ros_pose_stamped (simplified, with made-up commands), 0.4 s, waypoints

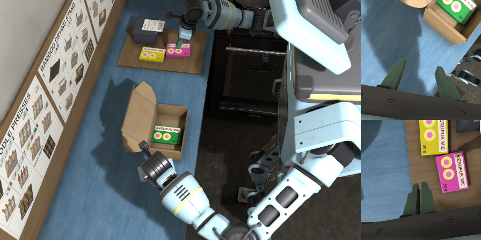R 489 -384 940, 30 3 -96, 11 -99 1, 5. L 473 236 936, 13 -34 -93, -91 -42 3, 56. Base. Camera 300 745 2048, 9 -55 -83, -99 -14 -1
right_pose: {position: {x: 0.4890, y: -0.3840, z: 0.9400}, orientation: {x: -0.987, y: -0.056, z: -0.150, w: 0.005}}
right_gripper: {position: 0.0050}
left_pose: {position: {x: 0.4727, y: 0.2360, z: 0.9359}, orientation: {x: 0.829, y: -0.528, z: 0.147, w: 0.110}}
left_gripper: {position: 0.0564}
base: {forward: 0.0000, left: 0.0000, turn_left: 0.000}

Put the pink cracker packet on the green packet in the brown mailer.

right_pose: {position: {x: 0.4858, y: -0.4088, z: 0.9350}, orientation: {x: -0.987, y: -0.057, z: -0.150, w: 0.005}}
right_gripper: {position: 0.0483}
base: {forward: -0.0002, left: 0.0000, turn_left: 0.000}
